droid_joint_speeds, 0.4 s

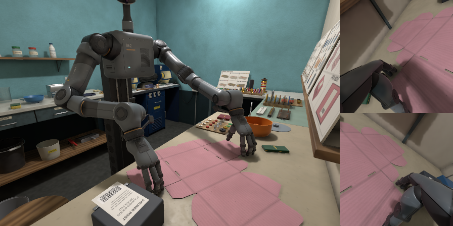R joints 3 38 -16 98 21 -64 35, 540 -356 843, -12 3 -99, 97 -21 -13, 96, tips 17 -13 122, 29 106 123, 6 107 124, -18 107 121. L joints 53 7 -41 39 42 -50 -2, 707 40 843, -10 7 -99, -83 54 12, 96, tips 17 13 122, 29 -106 123, 6 -105 124, -18 -107 121. Torso joints 746. Base. Camera 877 -664 1204, -59 75 -30, 79 62 -1

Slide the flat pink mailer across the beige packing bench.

[-0.15, 0.03, 0.02, 0.17, -0.01, 0.01, -0.02, 0.00, 0.000, 0.000, 0.000, 0.000, 0.000, 0.000, 0.000, 0.000, 0.000, 0.000, 0.000, 0.000, -0.26, 0.16, 0.02, 0.54, -0.21, -0.18, 0.21, 0.00, 0.000, 0.000, 0.000, 0.000, 0.000, 0.000, 0.000, -0.003, -0.001, 0.000, 0.000, 0.000, 0.000, 0.000, 0.000, 0.000]
